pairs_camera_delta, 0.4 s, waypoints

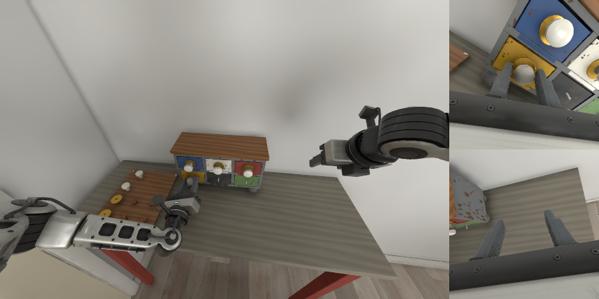R 282 40 420, 7 30 95, 99 7 -9, 62. L -127 120 574, 12 -61 78, 92 -22 -31, 36. Base. Camera 527, 0 -79 -62

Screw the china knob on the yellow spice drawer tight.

R: position x=+0 y=+0 z=+0 rotation rx=+0.9 ry=-0.1 rz=+0.1 | L: position x=-1 y=+1 z=+0 rotation rx=-6.4 ry=+32.6 rz=-41.4 | base forward=+0 left=+0 turn_left=+0.0
